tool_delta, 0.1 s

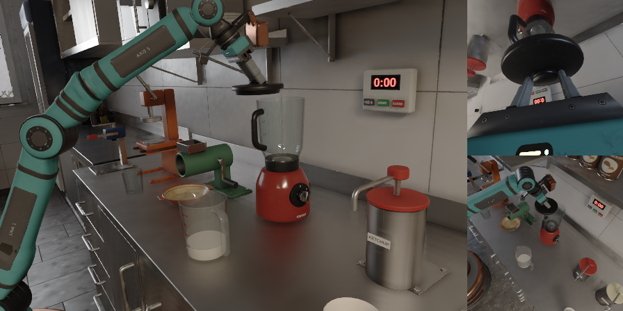R 63 34 986, 54 82 17, -29 0 96, 51. Camera 451, -2 25 97, 100 6 0

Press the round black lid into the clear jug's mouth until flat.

R466492535498499496490
